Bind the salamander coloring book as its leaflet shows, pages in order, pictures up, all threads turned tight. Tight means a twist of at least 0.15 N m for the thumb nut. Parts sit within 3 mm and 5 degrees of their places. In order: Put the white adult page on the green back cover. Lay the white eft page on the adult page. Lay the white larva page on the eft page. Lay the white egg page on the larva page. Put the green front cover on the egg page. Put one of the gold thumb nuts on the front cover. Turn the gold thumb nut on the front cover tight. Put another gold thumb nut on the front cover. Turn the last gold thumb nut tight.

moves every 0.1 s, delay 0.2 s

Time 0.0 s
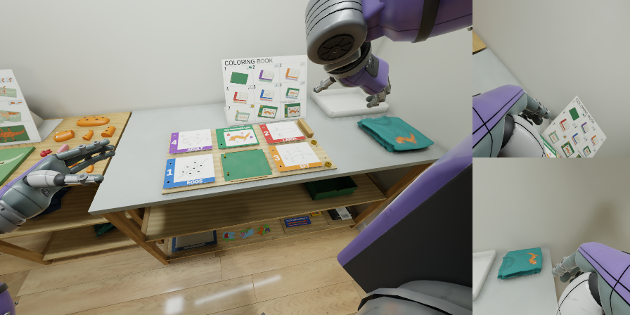C547 R563546348513577562598500479096t515488623i521606624m504606625r487607622e586477287 L431563310591503540540489409096t515512623i521394624m504394625r487393622e425600211 E470546

hold
R500504500 L500504500e496502496
R500512501e501513503 L500513500499500500500e489507491
R500521501499500500500e503524505 L500522500e484513488
R500525500e503528505 L500525500e484517488
R500523500e503527503 L500524500e486517490
R500520499e504525501 L500519500e486515492
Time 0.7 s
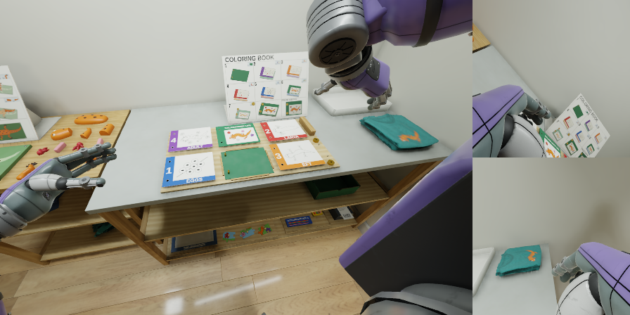C547 R564547347513577562598500479096t515488623i521606624m504606625r487607622e587478287 L431564308591503540540488409096t515512623i521394624m504394625r487393622e422599207 E470546

R500512499501500500500e504521498 L500510500501500500500e485511494
Re503512498 Le488503495
R500499500
L500499500
hold
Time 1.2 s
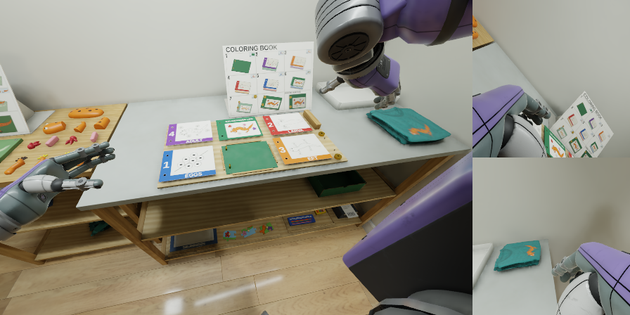C547 R565545344513577562598500479096t515488623i521606624m504606625r487607622e591480285 L433562306592503540540489409096t515512623i521394624m504394625r487393622e416595201 E470546

hold
B501499497
B507494487
B516486470
B526478453
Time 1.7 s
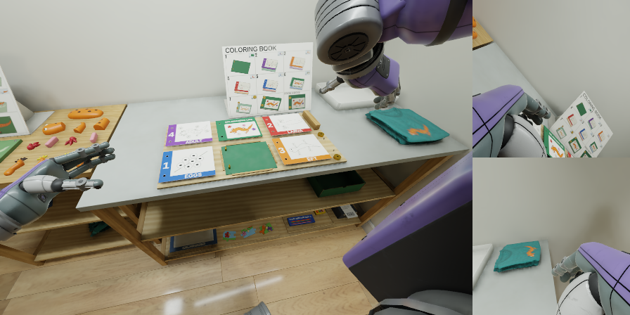C547 R565545344513577562598500479096t515488623i521606624m504606625r487607622e591480285 L433562306592503540540489409096t515512623i521394624m504394625r487393622e416595200 E470546

B532472439
B535469432
B536467429
B534469434
L500500500 B530474443
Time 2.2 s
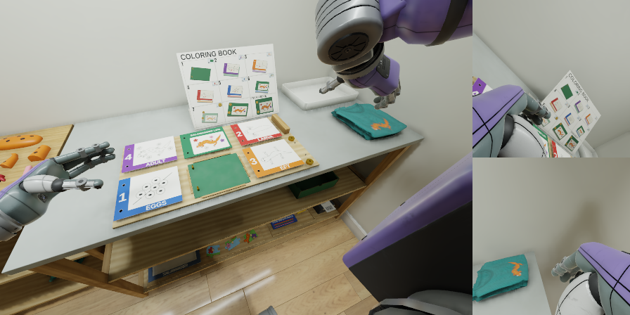C547 R566545344513577562598500479096t515488623i521606624m504606625r487607622e591480285 L433562306592503540540488409096t515512623i521394624m504394625r487393622e416595200 E470546

B522481459
B512490477
hold
hold
hold
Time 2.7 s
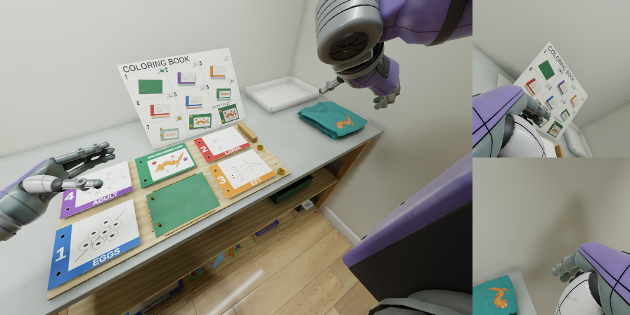C547 R565545344513577562598500479096t515488623i521606624m504606625r487607622e590480285 L433562306592503540540488409096t515512623i521394624m504394625r487393622e416595199 E470546

hold
hold
hold
hold
E502500
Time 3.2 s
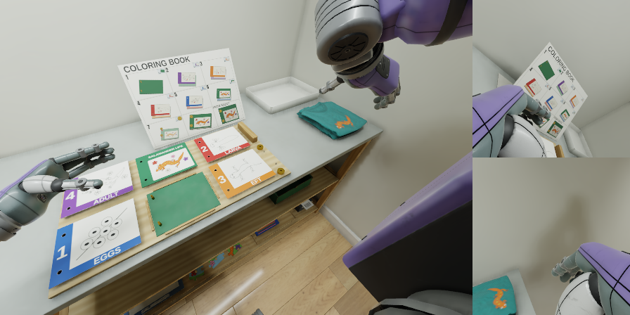C547 R565545344513577562598500479096t515488623i521606624m504606625r487607622e591480285 L433562306591503540540488409096t515512623i521394624m504394625r487393622e416595200 E470546

E519502
E548506
E579509
E596511
E590511
E563508
hold
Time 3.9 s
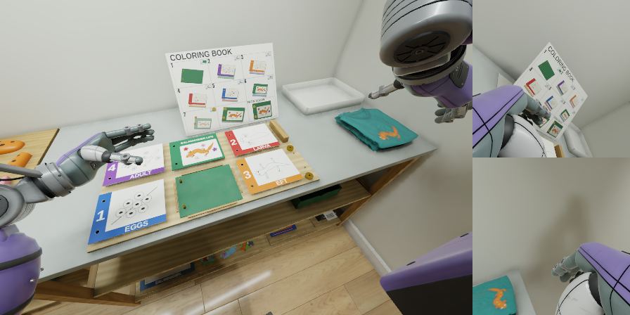C548 R592545324528577557590500456096t515488623i521606624m504606625r487607622e601479261 L453562320599503516517488402096t515512623i521394624m504394625r487393622e411594222 E484548

hold
hold
hold
hold
hold
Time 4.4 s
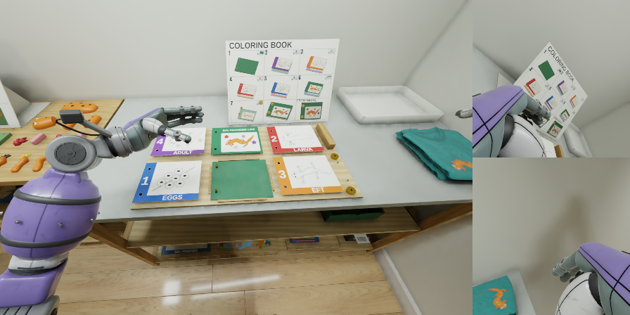C550 R610544302540577550578500437096t515488623i521606624m504606625r487607622e606479238 L474561328600503495495488401096t515512623i521394624m504394625r487393622e411594241 E496549

hold
Lt514491502i501494498m500497500
Lt545464498i502482491m500486497r499494498
Lt560434481i504473484m500477494r498484493
Lt542414461i505469477m500465485r496469483
Lt502417453i503480483m500471483r496475485
Lt480445467i502490490m501479484r497480484
Lt481474485m501491492
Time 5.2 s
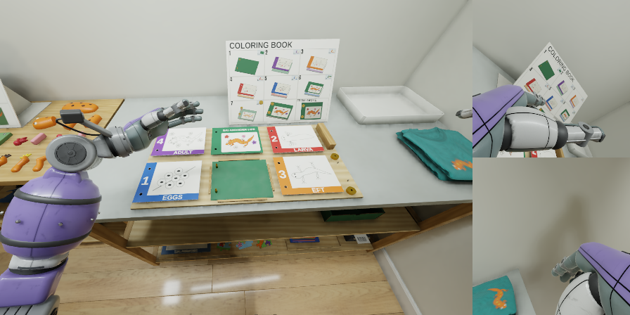C550 R610544302540577550578500437096t515488623i521606624m504606625r487607622e606479238 L474561328600503494495488401078t570467616i524374613m504375621r486382617e411594242 E497549

Lt490493498i501503502m500503503r500495495
Lt495506509i501512511m500541522r501521514
Lt490514515i502519515m500593508r504575518
Lt481519516i502522515m501602462r507603481
Lt478517510m501567442r506579445
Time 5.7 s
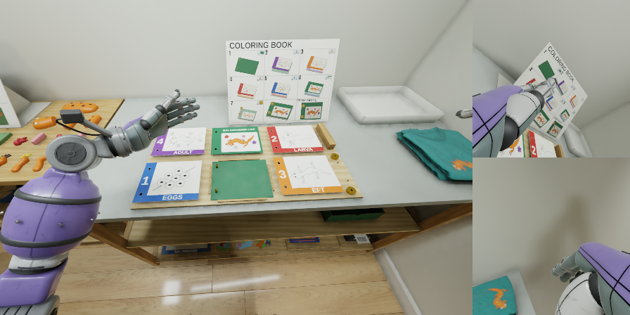C550 R610544302540577550578500437096t515488623i521606624m504606625r487607622e606479238 L474561328600503494495488401027t559399576i527361602m504353608r483357599e411594242 E497549

Lt485510504i501509505r504534446
Lt492505501i500507504
Lt499503501m500500493r500500493
Lm500499495r500499495
Rt515509502i501506498m500502500 Lt500501500
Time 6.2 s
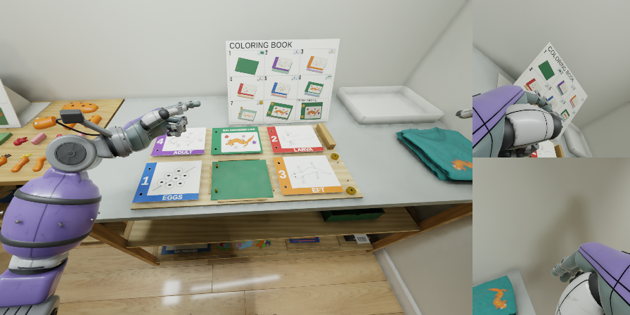C550 R610544302540577550578500437096t515488623i521606624m504606625r487607622e606479238 L474561328600503494495488401000t533420594i529386620m505461569r490463564e411594242 E497549

Rt545536498i502518491m500514497r499507498 Lt500501500i500501500
Rt559566481i504527484m500523494r498516493 Lt499500500
Rt542586461i505531477m500535485r496531482
Rt503583453i503520483m501529483r496525485
Rt481556466i502510490m501519487r497520484
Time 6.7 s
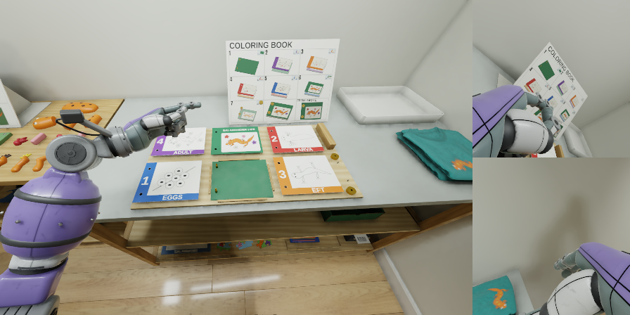C550 R610544302540577550578500437087t558519622i523621617m504619623r487614619e606479238 L474561328600503494495488401000t533422595i529390622m505460564r490462559e411594242 E497549

Rt482525485m500510492r499509491
Rt489506499i501497502m500498502
Rt494494509i501488511m500453521r501481514
Rt489487516i502482515m501403504r504425518
Rt482481517i502478515m501400458r507397482
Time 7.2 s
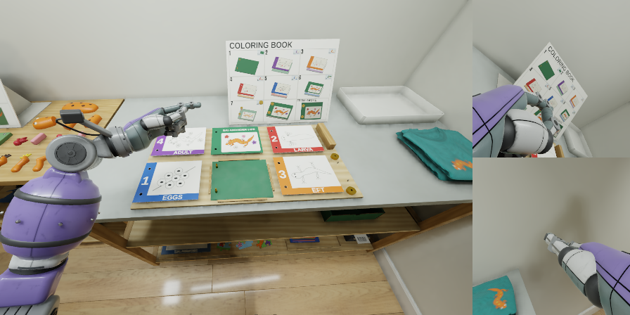C550 R610544302540577550578500437029t560602575i527641600m504650606r483644599e606479238 L474561328600503494495488401000t533422595i529390622m505460564r490462559e411594242 E497549

Rt479484511i502485509m500439439r506420445
Rt483489504i501489506m500483455r504466446
Rt493495500i500492504
Rt498497500m500500495r500500494
Rt500498501r500501495
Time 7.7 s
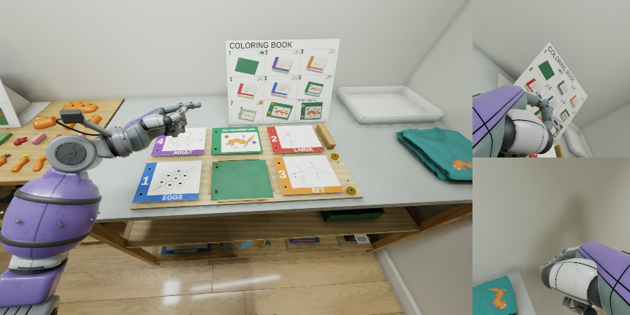C550 R610544302540577550578500437000t535582594i529616619m505540569r490537568e606479238 L474561328600503494495488401000t533422595i529390622m505460564r490462559e411594242 E497549

L504503499500500504500
L508507497500500510500
L513514494499500519500
L517520492498500526500
L516526489498500532500
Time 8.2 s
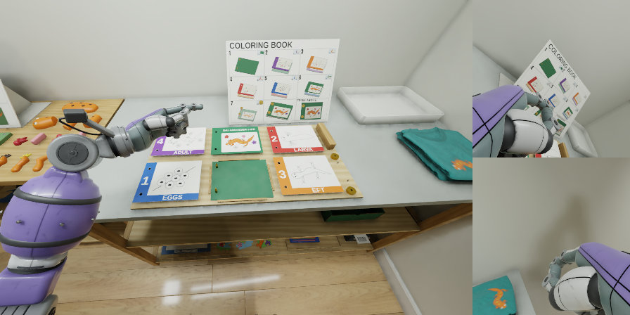C550 R610544302540577549578500437000t533578594i529610622m505540564r490538559e606479238 L476563328599509494495488401000t533422595i529390622m505460564r490462559e410593242 E497549

L512528488499500534500
L507529485499501537500
L501527484498501536500
L495526482498500536500
L491524480498500536500
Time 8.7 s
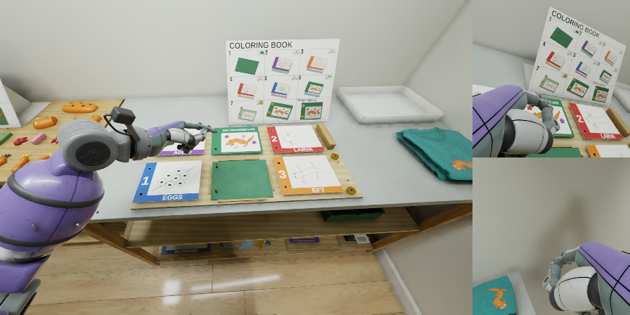C550 R610544302540577549578500437000t533578595i529610622m505540564r490538559e606479238 L482578322580559493503486401000t533422595i529390621m505460564r490462559e403585249 E497549

L488519481498500533500
L487515483499501530500
L490510486499501522500
L493505489499501514500
L496502494
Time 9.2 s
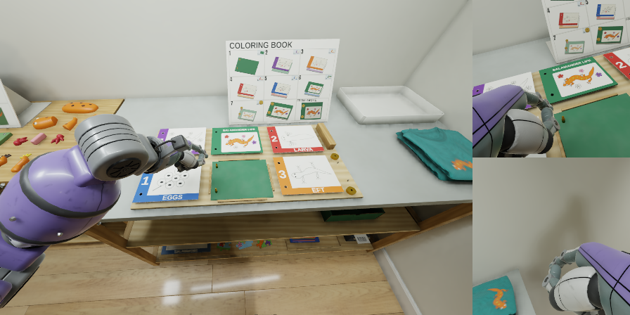C550 R610544302540577549578500437000t533578595i529610622m505540564r490538559e605479238 L475590313533594492511488401000t533422595i529390621m505460564r490462559e403579260 E497549

L498501498499500502500
L500501499
hold
hold
R499502500500500501500
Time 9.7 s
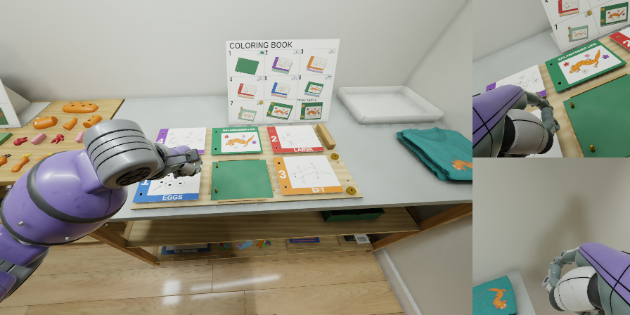C550 R610544302540577550578500437000t533578595i529610622m505540564r490538559e606479238 L472592310521597491513488402000t533422595i529390621m505460564r490462559e404578262 E497549

R498506499501501504500
R495512498501502508500e504504497
R492519496502503513500e505505495
R486525495503505519500e507507493
R481529495505507524500e510511491
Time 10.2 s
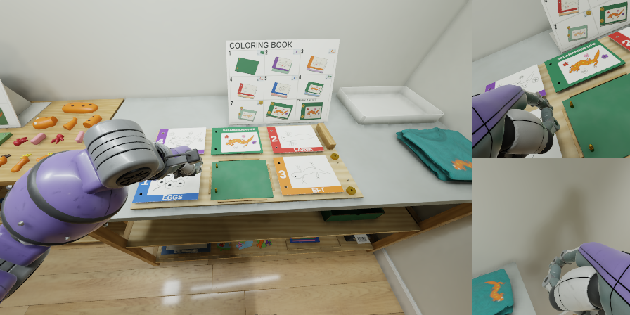C550 R609546302537579550577505436000t533578595i529610622m505540564r490538559e607480237 L473592310521597491513488402000t533422595i529390621m505460564r490462559e404578262 E497549

R474533495505509529500e512514490 L500500500
R465535495506511534500e514517489
R456532497507513538500e514520489
R447527500508516541500e515523489
R440520503507520545500e516527490
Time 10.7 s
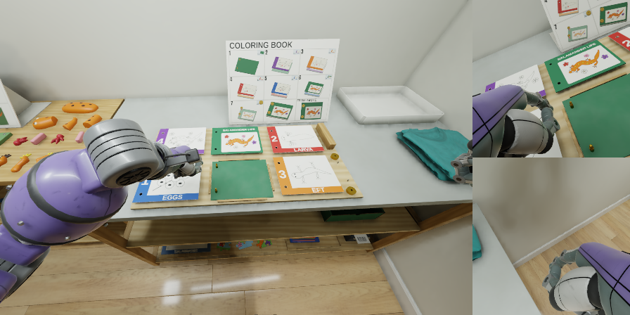C550 R594564299503583555552546428000t533578595i529610622m505540564r490538559e611486233 L473592310522597491513488402000t533422595i529390621m505460564r490462559e404578262 E497549

R436510507506523548500e515529492
R434499513504526551500e516532493
R436487518502529553500e514534496
R441476523499532554500
R449468528495534555500
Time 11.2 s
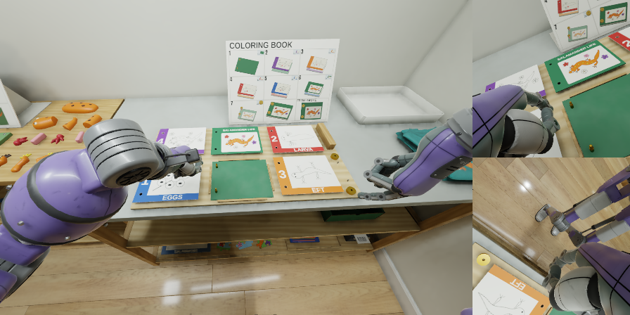C550 R561568304468562572472566430000t533578595i529610622m505540564r490538559e619499229 L473592310522597491513488402000t533422595i529390621m505460564r490462559e404578262 E497549

R460464532491535556500
R472464535487536555500
R483469537482536553500
R492479536478534550500
R497491535474533547500
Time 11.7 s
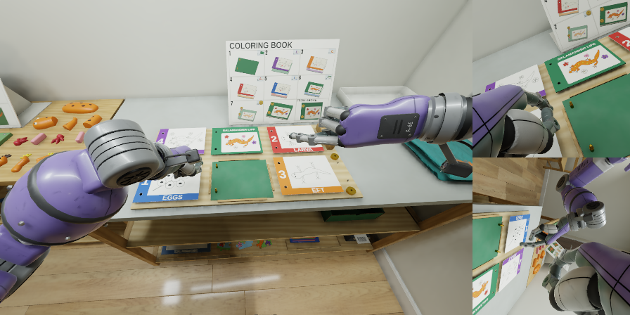C550 R540551320470541586405492471000t533578595i529610622m505540564r490538559e624517231 L473592310521597491513488402000t533422595i529390621m505460564r490462559e404578262 E497549

R499504531471531542500
R499516525467529538500
R497527518465527533500e494524526
R494535510465524527500e492518527
R491540501465522521500e491515527
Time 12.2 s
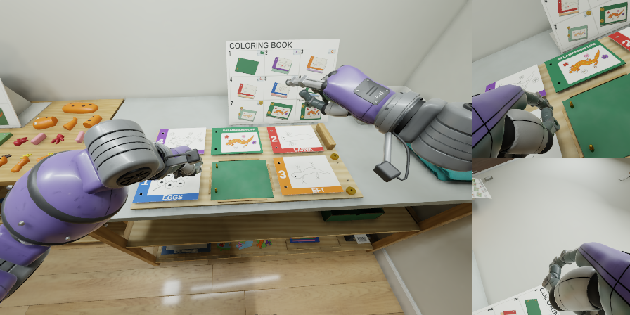C550 R540552334478561576435433535000t533578595i529610622m505540564r490538559e623534241 L473592310521597491513488402000t533422595i529390621m505460564r490462559e404578262 E497549

R489545492464520516500e489517526
R488543485466518511500e490511525
R488540480468515507500e489508524
R490534477471512503500e489506522
R491531475474510500500e489505521
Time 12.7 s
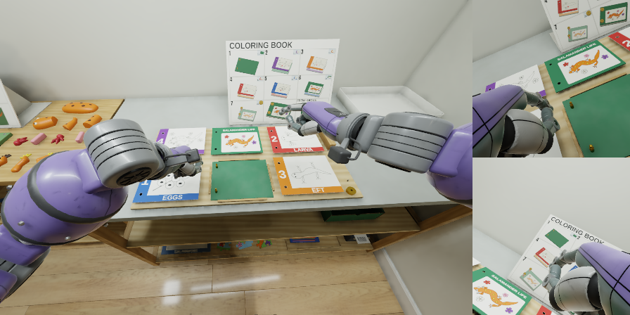C550 R535573332473589537481457588000t533578595i529610622m505540564r490538559e619542254 L473592310521597491513488402000t533422595i529390621m505460564r490462559e404578262 E497549

R494525475478508497500e489503519
R496520477481507496500e491501516
R497516479484505496500e492499514
R498511484488504496500
R499507488492502497500
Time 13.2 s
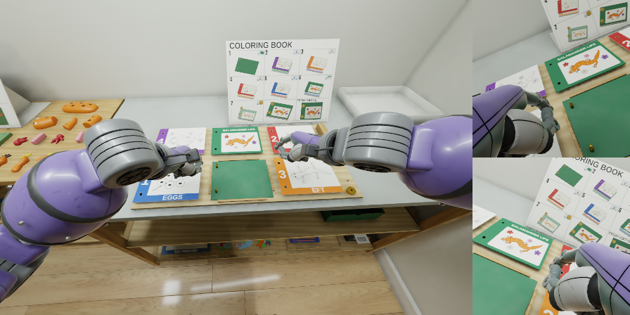C550 R531589317476597498500502600000t533578595i529610622m505540564r490538559e614544264 L473592310521597491513488402000t533422595i529390621m505460564r490462559e404578262 E497549

R500503493495501498500
hold
R500500500
hold
hold
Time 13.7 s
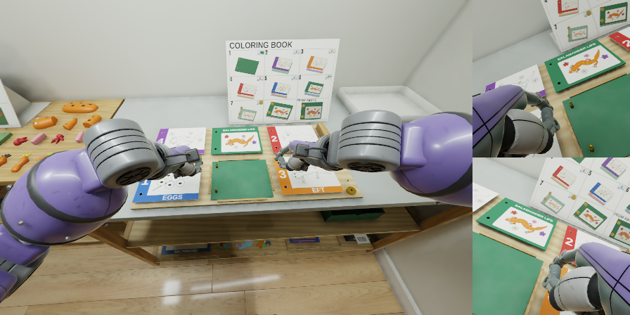C550 R531592312480597489503512599000t533578595i529610622m505540564r490538559e612544267 L473592310521597491513488402000t533422595i529390621m505460564r490462559e404578262 E497549

R493501505 L493501505
R484502511 L486502511
R475504517 L477503517
R469505520 L471504521
R463505524 L465505525
R459505527e461509534 L462506527
R456506530e458507532 L459506530
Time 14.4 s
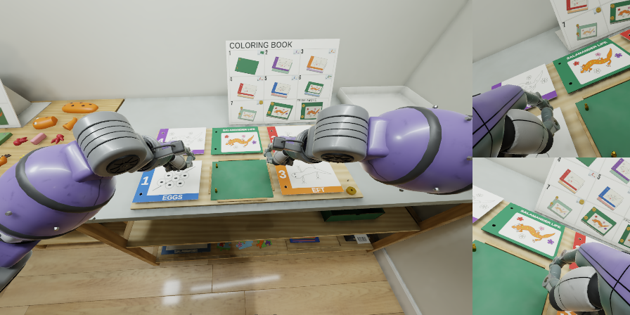C550 R522593318480597489503512599000t533578595i529610622m505540564r490538559e604548276 L465593316521597491513488402000t533422595i529390621m505460564r490462559e399575259 E497549

R456506530e456505529 L458506530
R456506529 L458506531501500500500
R457506529 L459506530
R457506529 L460505530
R457506529 L460506529
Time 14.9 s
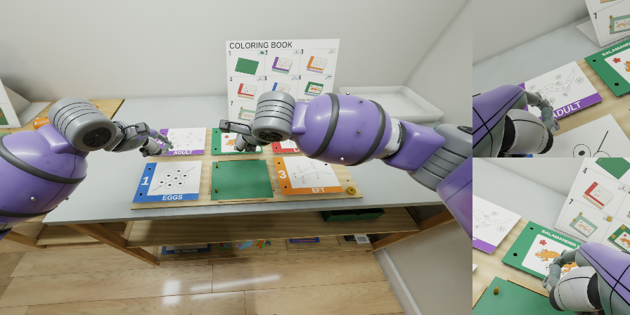C550 R500596333480597488503513599000t533578595i529610622m505540564r490538559e582552292 L444596331521597490512487402000t533422595i529390621m505460564r490462559e392570255 E497549

R462506525 L465506525501500501500
R468506522e465499508 L470505521
R477508516e474499505 L479507515
R485509511 L486509510
R493507505 L494508505
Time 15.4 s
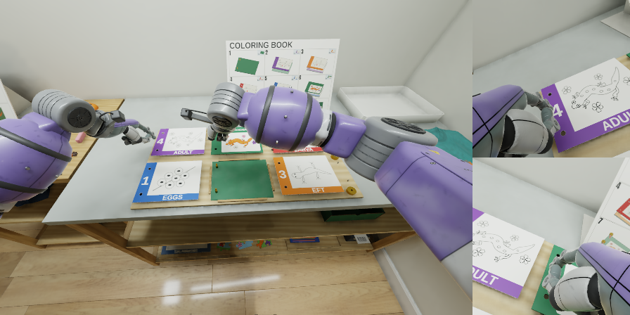C550 R482599346480597488503513599000t533578595i529610622m505540564r490538559e560553300 L427599344521597491512488401000t533422595i529390621m505460564r490462559e392567257 E497549

hold
hold
hold
R500501500 L500501500
R500504500 L500503500
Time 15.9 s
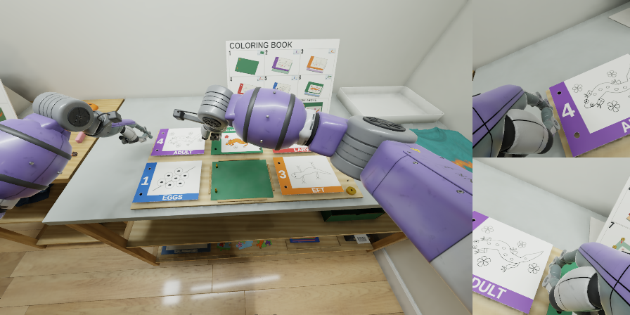C550 R476602350480597489503512599000t533578595i529610622m505540564r490538559e555554300 L422601348521597491512488401000t533422595i529390621m505460564r490462559e392567258 E497549

R500506500 L501505499
R500506500 L501506499
R500505499 L501506500
R500506499 L500506500
R500506500 L500506500
